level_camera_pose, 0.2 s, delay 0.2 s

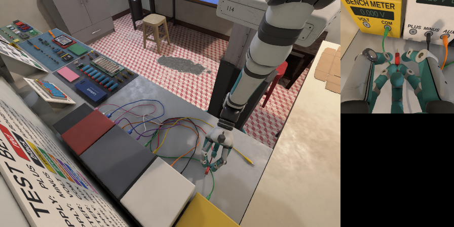R 134 612 209, -36 60 -71, -30 64 70, 23, tips 0 -29 147, 27 -9 146, 5 6 147, 12 -17 93, -8 -3 147. Base. Camera 669, -2 80 60, 100 3 0
R534653302464560429470564570023t500500500i500500500m500500500r500500500l500500500 B500500500

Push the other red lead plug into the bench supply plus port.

R522654296453560435481565574021m498499499l503501498
